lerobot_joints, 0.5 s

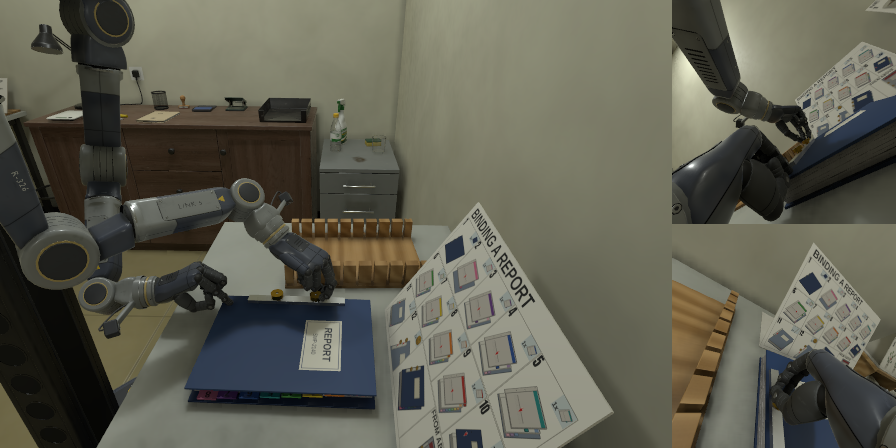R joints -31 16 -8 69 -44 -67 77, 510 -41 62, 17 -7 -98, 88 -43 18, 0, tips 28 47 118, 24 56 124, 5 60 125, -10 43 56, -22 42 51. L joints 53 -13 -119 40 -111 -87 133, 324 -41 42, 81 9 -58, -57 -8 -82, 0, tips 21 -44 80, 17 -47 124, 6 -43 74, -10 -40 66, -22 -39 60. Torso joints 680. Base. Camera 518 -672 561, 4 88 -48, 100 -4 1
{"right_j1.pos": -31.2, "right_j2.pos": 15.6, "right_j3.pos": -8.3, "right_j4.pos": 68.7, "right_j5.pos": -44.0, "right_j6.pos": -67.2, "right_j7.pos": 77.3, "right_grip.pos": 0, "right_thumb_x.pos": 28.1, "right_thumb_y.pos": 47.0, "right_thumb_z.pos": 118.5, "right_index_x.pos": 23.7, "right_index_y.pos": 55.9, "right_index_z.pos": 123.7, "right_middle_x.pos": 5.4, "right_middle_y.pos": 60.1, "right_middle_z.pos": 124.7, "right_ring_x.pos": -9.8, "right_ring_y.pos": 42.7, "right_ring_z.pos": 55.8, "right_little_x.pos": -22.0, "right_little_y.pos": 42.0, "right_little_z.pos": 50.7, "left_j1.pos": 53.0, "left_j2.pos": -13.2, "left_j3.pos": -118.7, "left_j4.pos": 40.2, "left_j5.pos": -111.2, "left_j6.pos": -86.8, "left_j7.pos": 133.4, "left_grip.pos": 0, "left_thumb_x.pos": 21.4, "left_thumb_y.pos": -43.8, "left_thumb_z.pos": 80.3, "left_index_x.pos": 17.4, "left_index_y.pos": -46.8, "left_index_z.pos": 123.9, "left_middle_x.pos": 6.4, "left_middle_y.pos": -43.3, "left_middle_z.pos": 74.4, "left_ring_x.pos": -10.1, "left_ring_y.pos": -39.8, "left_ring_z.pos": 66.4, "left_little_x.pos": -22.3, "left_little_y.pos": -38.7, "left_little_z.pos": 59.8, "t1.pos": 679.7, "forward.pos": 0.0, "left.pos": 0.0, "turn_left.pos": 0.0}

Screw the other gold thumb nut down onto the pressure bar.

{"right_j1.pos": -31.2, "right_j2.pos": 15.3, "right_j3.pos": -8.2, "right_j4.pos": 73.4, "right_j5.pos": -42.4, "right_j6.pos": -70.6, "right_j7.pos": 73.3, "right_grip.pos": 14, "right_thumb_x.pos": 14.8, "right_thumb_y.pos": 32.3, "right_thumb_z.pos": 124.7, "right_index_x.pos": 23.9, "right_index_y.pos": 60.8, "right_index_z.pos": 125.7, "right_middle_x.pos": 6.6, "right_middle_y.pos": 61.2, "right_middle_z.pos": 124.9, "right_ring_x.pos": -9.8, "right_ring_y.pos": 40.6, "right_ring_z.pos": 62.5, "right_little_x.pos": -21.0, "right_little_y.pos": 38.8, "right_little_z.pos": 57.8, "left_j1.pos": 54.1, "left_j2.pos": -13.2, "left_j3.pos": -118.6, "left_j4.pos": 39.2, "left_j5.pos": -111.4, "left_j6.pos": -85.8, "left_j7.pos": 133.7, "left_grip.pos": 0, "left_thumb_x.pos": 21.4, "left_thumb_y.pos": -43.9, "left_thumb_z.pos": 80.0, "left_index_x.pos": 21.4, "left_index_y.pos": -29.8, "left_index_z.pos": 115.8, "left_middle_x.pos": 6.4, "left_middle_y.pos": -43.3, "left_middle_z.pos": 74.3, "left_ring_x.pos": -10.1, "left_ring_y.pos": -39.8, "left_ring_z.pos": 66.3, "left_little_x.pos": -22.2, "left_little_y.pos": -38.8, "left_little_z.pos": 59.7, "t1.pos": 679.0, "forward.pos": -0.2, "left.pos": -0.1, "turn_left.pos": 0.0}
